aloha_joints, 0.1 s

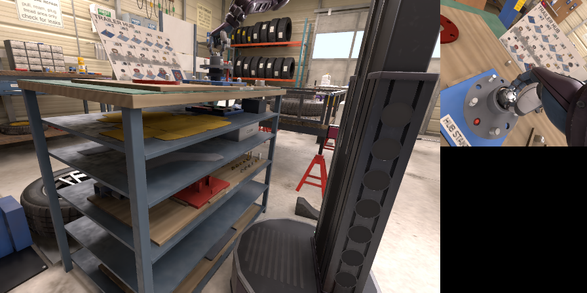R joints 70 58 -103 125 24 -64 85, 437 -171 998, 0 0 -100, 100 5 0, 20, tips 11 23 104, 20 57 105, 5 54 105, -8 35 47, -18 35 43. Torso joints 827. Base. Camera 131 707 891, 28 -91 -30, -95 -31 5
[1.227, 1.017, -1.805, 2.186, 0.421, -1.117, 1.476, 0.24, 0.011, 0.023, 0.104, 0.020, 0.057, 0.105, 0.005, 0.054, 0.105, -0.008, 0.035, 0.047, -0.018, 0.035, 0.043, 0.827, 0.000, 0.000, 0.000]

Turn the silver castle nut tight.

[1.213, 0.949, -1.789, 2.194, 0.419, -1.307, 1.674, 0.06, 0.019, 0.041, 0.099, 0.019, 0.049, 0.103, 0.005, 0.049, 0.103, -0.008, 0.035, 0.047, -0.018, 0.035, 0.043, 0.827, 0.000, 0.000, 0.000]
